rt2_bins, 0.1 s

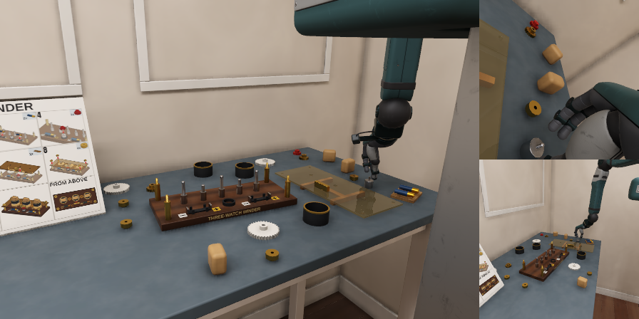R 540 -216 51, 6 -15 -99, 95 -29 10, 32, tips 15 23 125, 23 70 126, 6 71 125. Base. Camera -297 356 385, 93 -20 -31, -21 -98 1

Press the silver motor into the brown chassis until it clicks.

0 128 129 123 128 128 129 169 128 128 128 128 128 128 128 128 128 128 128 128
